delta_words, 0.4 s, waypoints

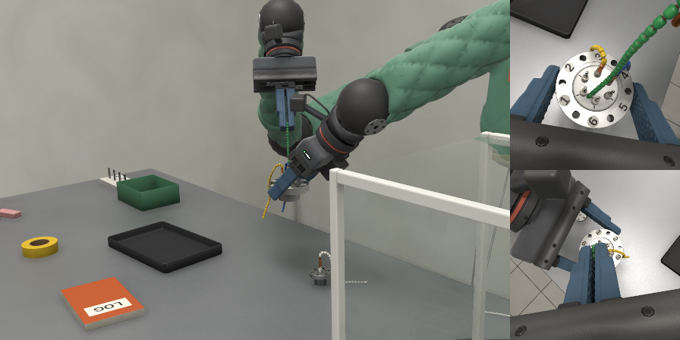R 46 198 1102, -1 80 -59, -100 -1 -1, 3. L 46 305 1079, -56 71 43, 60 0 80, 70. Camera 439, -1 25 97, 100 4 0

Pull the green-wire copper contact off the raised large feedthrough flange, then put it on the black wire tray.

R right 1 up 30 away 25 tipright 1 close 3 L up 1 tipaway 0 close 10
